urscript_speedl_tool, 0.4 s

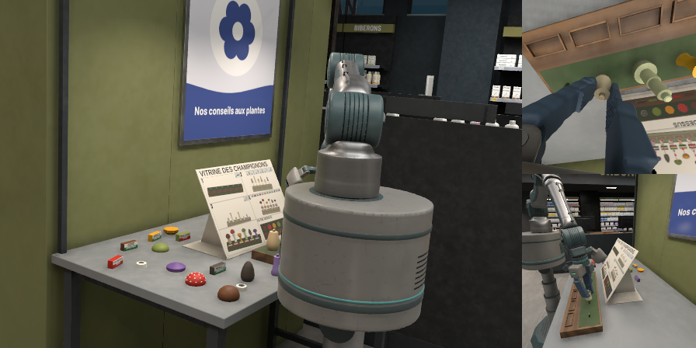R 238 481 1945, -12 99 11, -89 -6 -45, 21. Base. Camera 569, 1 17 98, 100 -7 0

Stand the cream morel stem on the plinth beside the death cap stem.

speedl(in_tool([0.001, -0.001, 0.006, 0.00, 0.00, 0.00]), a=5)
rq_move(221)
set_base([0.000, 0.000, 0.000])
